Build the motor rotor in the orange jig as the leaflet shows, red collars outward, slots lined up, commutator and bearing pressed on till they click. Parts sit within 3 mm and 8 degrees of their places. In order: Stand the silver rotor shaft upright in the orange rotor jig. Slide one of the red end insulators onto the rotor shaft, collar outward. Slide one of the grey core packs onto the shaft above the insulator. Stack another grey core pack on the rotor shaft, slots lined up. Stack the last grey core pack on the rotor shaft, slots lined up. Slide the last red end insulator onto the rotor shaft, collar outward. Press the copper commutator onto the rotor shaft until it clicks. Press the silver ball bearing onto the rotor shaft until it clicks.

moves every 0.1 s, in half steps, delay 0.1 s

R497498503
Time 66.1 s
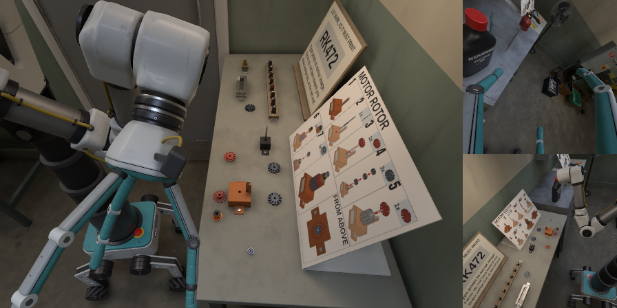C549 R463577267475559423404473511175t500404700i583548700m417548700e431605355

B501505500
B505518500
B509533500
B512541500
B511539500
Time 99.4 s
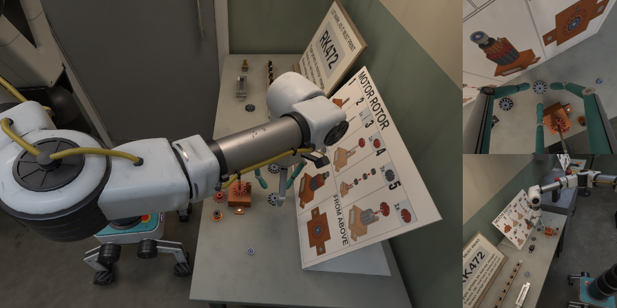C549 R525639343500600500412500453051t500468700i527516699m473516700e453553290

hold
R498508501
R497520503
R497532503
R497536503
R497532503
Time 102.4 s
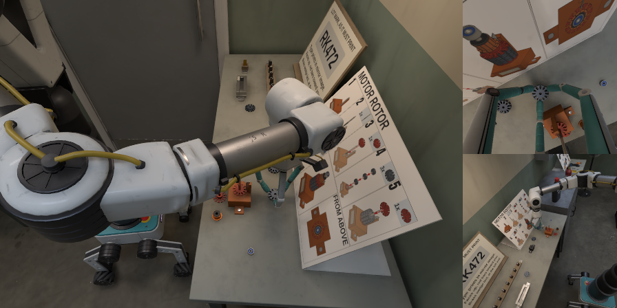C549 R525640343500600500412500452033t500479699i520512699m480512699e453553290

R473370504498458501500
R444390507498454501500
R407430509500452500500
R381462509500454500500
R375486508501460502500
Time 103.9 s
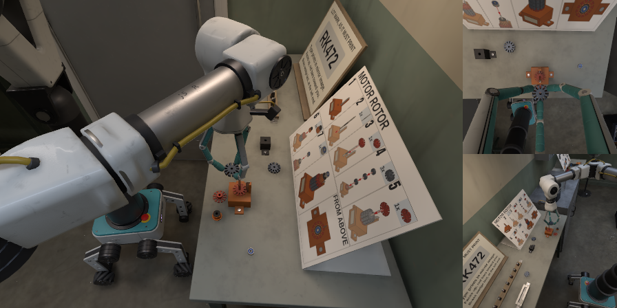C549 R496616345500600500446500416033t500479699i520512699m480512699e441544275

R520508502
R525514503497498500500
R524516501
R515516503m513491496
R507514502
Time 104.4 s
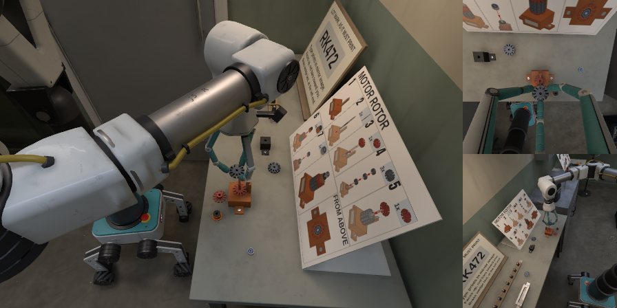C549 R500618345499600499447499415033t500479699i520512699m480513699e443545277

R501514502
R498516501e497500497
R498518501
R497522503
R498526501
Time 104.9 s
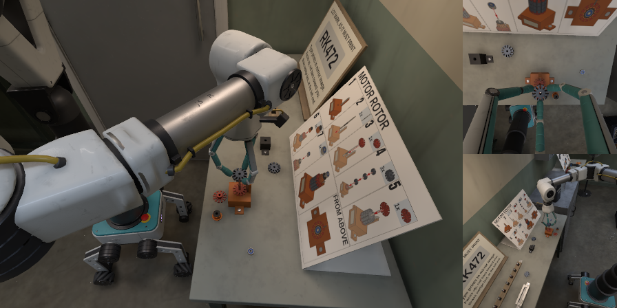C549 R501622345500600499447499415033t500479699i520512699m480512699e444545278

R497532503
R498532501
R497530503
R498530501
R497532503
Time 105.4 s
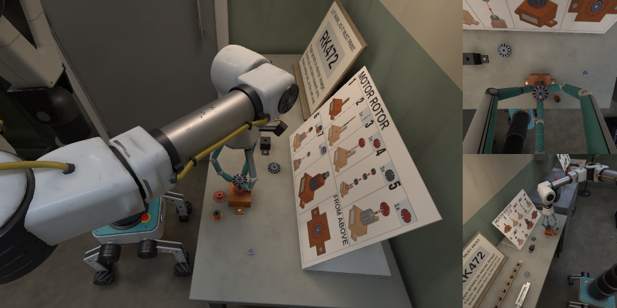C549 R501628345499600499447499415033t500479699i520512699m480512699e444547278

R497534503
R497534503
R497528503t500510498i485492495m513491496
R498522501
hold
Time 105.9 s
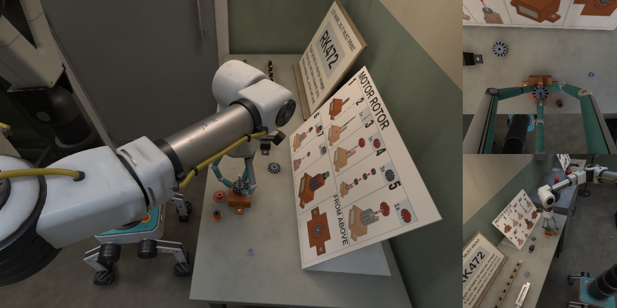C549 R501635345500600499447499415033t500479699i520512699m480512699e444550279

hold
Ri487491496
hold
hold
R497494503t500505499i493496498m507496498
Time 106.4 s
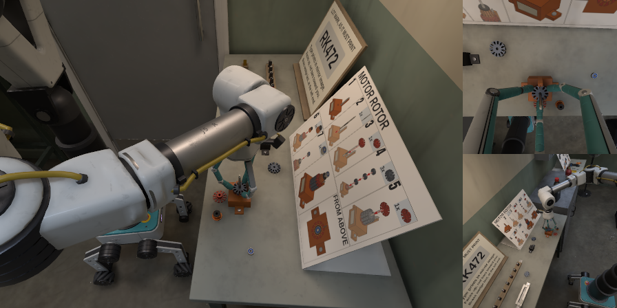C549 R501637344500600499447499415033t500478699i520512699m480511699e444551279

R497490503t500501500i500501500m500500501
R497480503t500499500i501501500m499501500
R498464501500502500500t500498500i501501500m499501500
R498436501500506500500t500498500i502500500m499501499
R501412504500510500500t500497500i502501500m498501500
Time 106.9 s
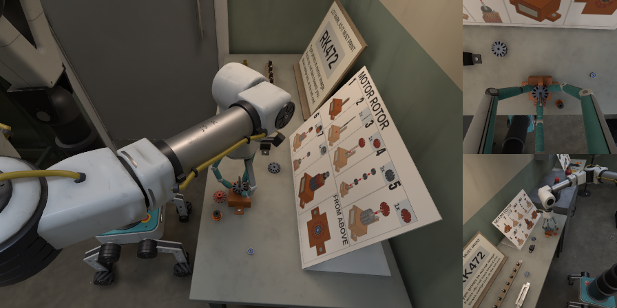C549 R501635345500600499447499415037t500476700i521514699m478513700e444550279

R518402522502514499500t500493500i505502500m495503500
R538410541500518500500
R562442563500518500500i503501500
R578480581500518500500
R586516587500516500500i501500500
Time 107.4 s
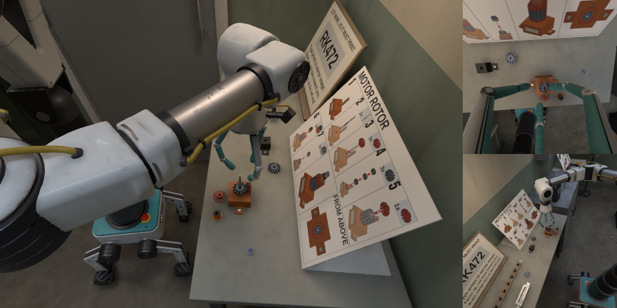C549 R506619349500600500439500421049t500469700i526516699m473515699e448545282

R586542587500516500500
R581560581502516499500
R572574573500514497500
R554580554500510497500
R533578535
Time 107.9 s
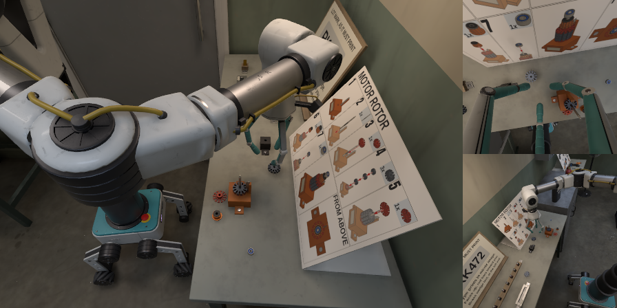C549 R522627365499600500431499428049t500469700i527515699m473516699e461550301

R515562519
R503544507
R498524504
R498512501
hold
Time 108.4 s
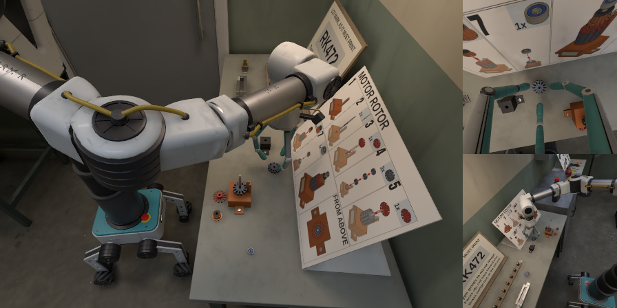C549 R527639369499600500429500429049t500469700i527515699m473516699e463555308

hold
hold
hold
R497508503
R498518504
R498530504
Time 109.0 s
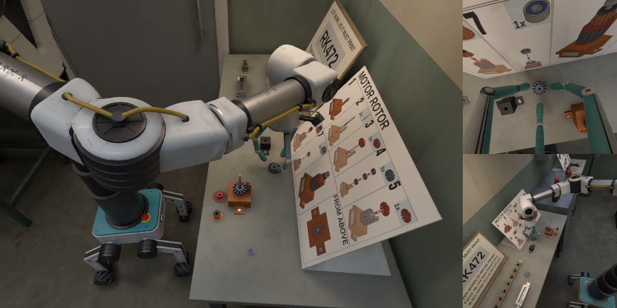C549 R527640369500600500429500429049t500469700i527515699m473516699e463556308

R498536504
R497534503
R497526503
hold
hold
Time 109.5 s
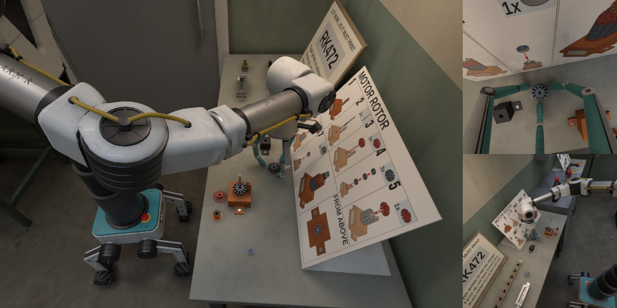C549 R527646369500600500429500429049t500469700i527515699m473516699e463558309

hold
hold
R498498501t500503500i498499500m502499500
Rt500505500i496498500m504498500
Rt500505500
Rt500505500i496498500m504498500
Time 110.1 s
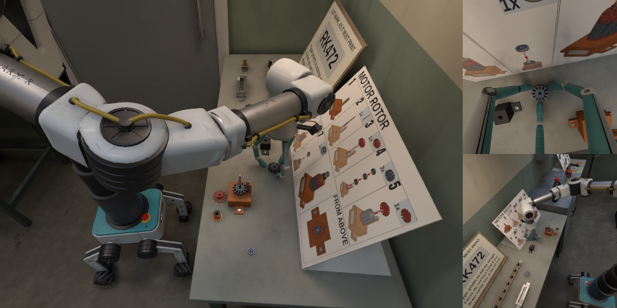C549 R527647369500600500429500429043t500473700i524514699m475514699e463559309

Rt500505500i496498500m504497500
Rt500505500m504497500
Rt500501500i497498500m504497500
Rt500503499m503498499
Rt500507497i492495497m508495497
Rt500512496i487493495m514492495
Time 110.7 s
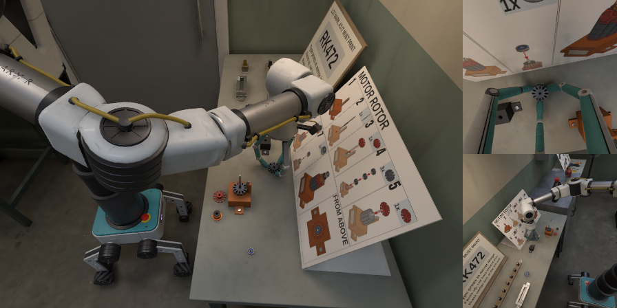C549 R527647369500600500429500429035t500477700i521512700m479512700e463559309

Ri486492495m514492495
Ri487492496
hold
hold
R497484503
R497466503
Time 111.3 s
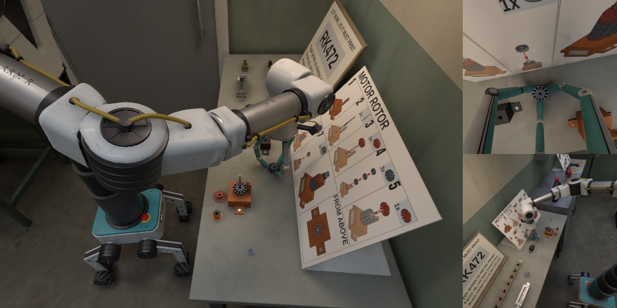C549 R527647369500600500429500429033t500478699i520512699m480512699e463559309

R496434501
R491406495
R472388479499496498500
R447386460500490500500
R425394442500484500500
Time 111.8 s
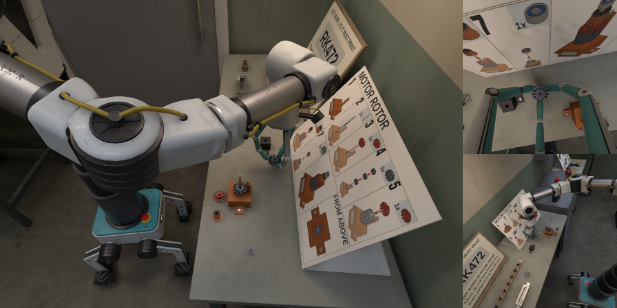C549 R526638369500600500429500429033t500478699i520512699m480512699e463554306

R409406429498480501500e445456400
R400422421498478501500e434460396
R393440419500478503500e425466398
R399462423500480503500e423472405
R409480432500482503500e427482420
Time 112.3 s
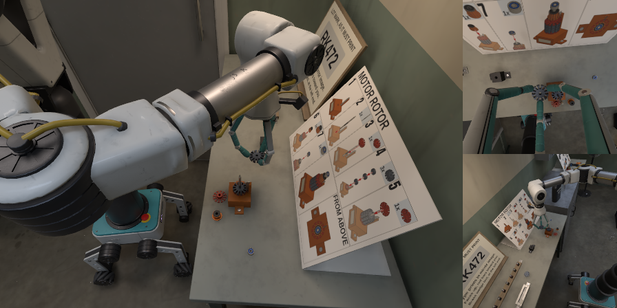C549 R510618355501600500439501421033t500478699i520512699m480512699e452545287

R431492450500486503500
R452498467500490503500
R472498481
hold
hold
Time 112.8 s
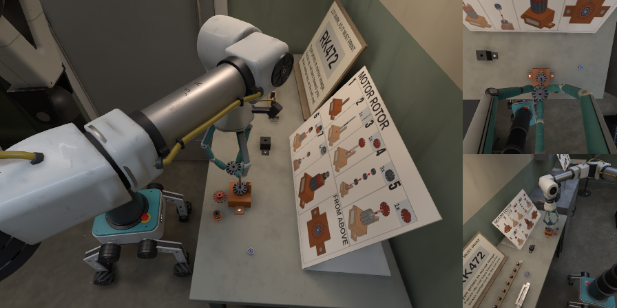C549 R497616345500600500446500416033t500478699i520512699m480512699e442543275

R496498501
hold
hold
R508504501
R521508501497500500500
R527514501
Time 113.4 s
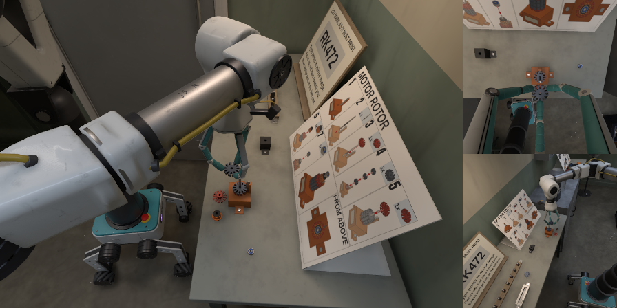C549 R496616344500600500446500416033t500478699i520512699m480512699e441543275

R527516501
R517516502
R507516502
R500516503
R497516503
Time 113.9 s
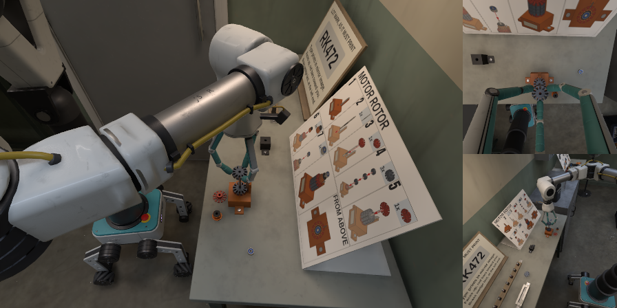C549 R501620344500600499446499416033t500478699i520512699m480512699e444544278

R497518503
R497520503
R497526503
R497532503
R497532503
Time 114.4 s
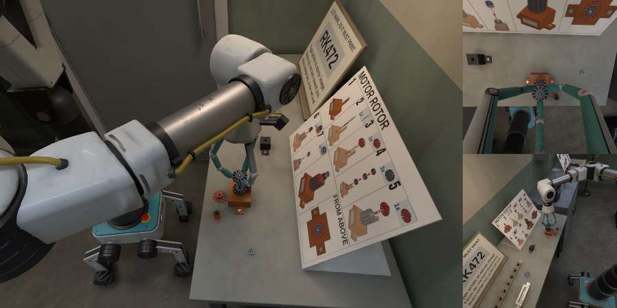C549 R501624344500600499446499416033t500478699i520512699m480512699e444546278

R497532503
R498532501
R498536501
R497534500t500510498i487491496m513491496
R496526501
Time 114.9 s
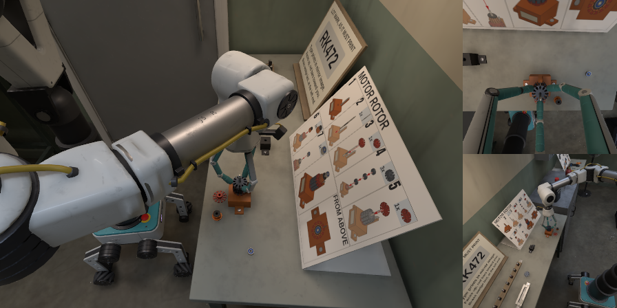C549 R501631344500600499446499416033t500478699i520512699m480512699e444548278

R497514503
hold
hold
hold
hold
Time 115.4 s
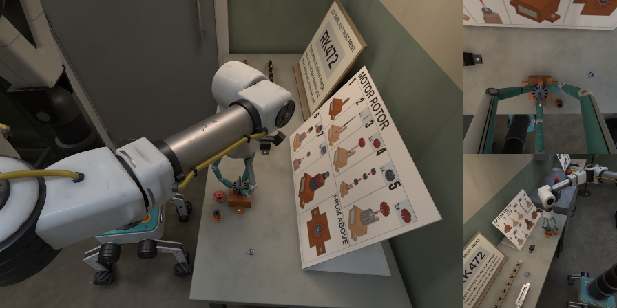C549 R501635344500600499446499416033t500478699i520511699m480511699e443550279

R498494501t500505499i494496498m507496498
R498490501t500501500i500500501m500500501
R498476501t500499500i501501500m499500500
R497458503t500498500i501501500m499501500
R498426507t500498500i501501499m498501499
R500402518t500497500i502501500
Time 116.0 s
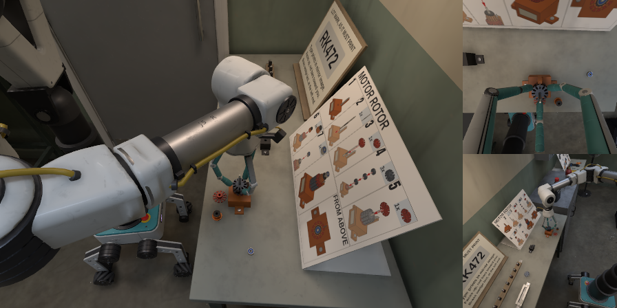C549 R501632344500600499446499416037t500476700i521513699m478512700e443549278

R503408554500498500500t500494500i505503500m495503500
R507432595
R511468628t500496500e570502577
R515490645i502501500e577510595
R514508651e574512600
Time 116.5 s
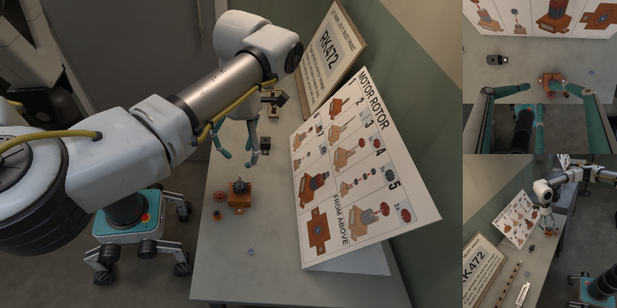C549 R502618355500600499447499415048t500469700i526515699m473515699e450546284

R511514653
R511518653
R511518653502500499500
R513518652
R513520652
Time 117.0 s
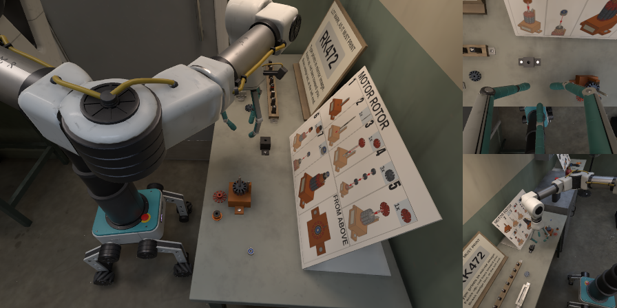C549 R505621387499600499447499415050t500469700i527516699m473515699e464548307

R513520652
R513520652
R513518652
R513518652
R511524650
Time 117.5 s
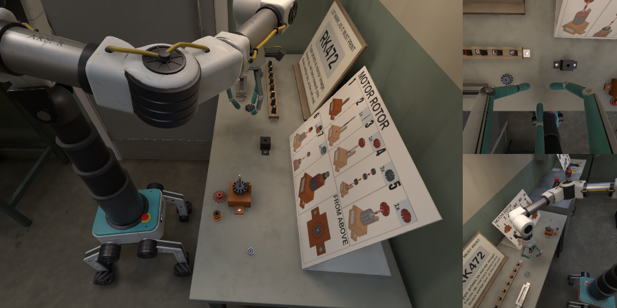C549 R508625416499600499447499415050t500469700i527516699m473515699e472551333

R511532643
R509548616
R506562583
R501560546
R499548521
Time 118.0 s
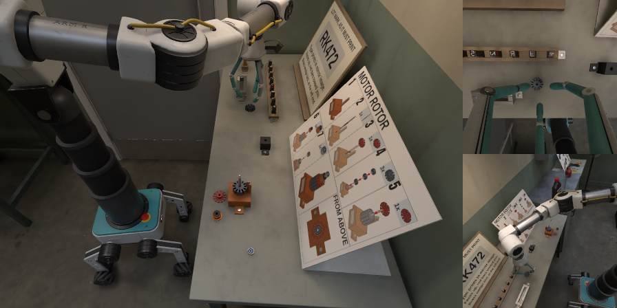C549 R510634440499600499447499415050t500468700i527516699m473515699e472553359

R501528507
R498516501
hold
hold
hold
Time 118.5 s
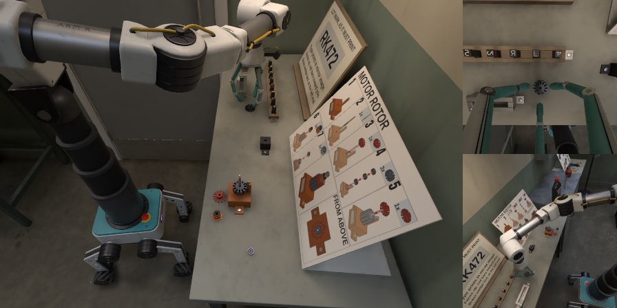C549 R511639441500600500447499415050t500468700i527516699m473515699e471556362

hold
R498508501
R497520500
R497534500502500499500
R497540500
R497536500
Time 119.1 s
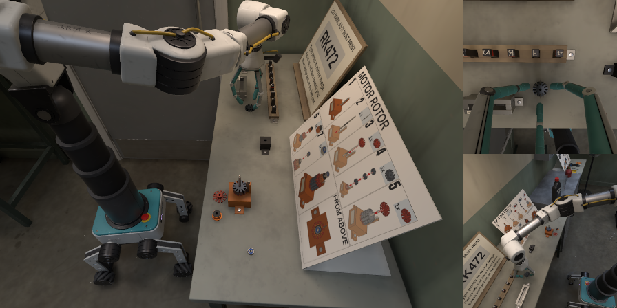C549 R511643441500600500447500415050t500468700i527516699m473515699e470558362

R497528500
hold
R498506501
hold
hold
Rt500503500i499499501m502499501
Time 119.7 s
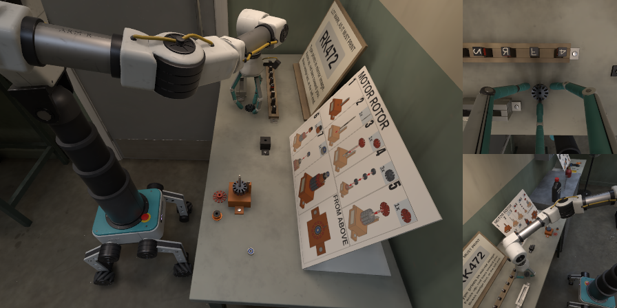C549 R511647441500600500447500415050t500468700i527516699m473515699e469560363

Rt500505500i497498501m504498501
Rt500505500m504498500
Rt500505500i495497500m505497500
Rt500505500i495497500m505497500
Rt500505500m504497500
Rt500505500i495497500m505497500
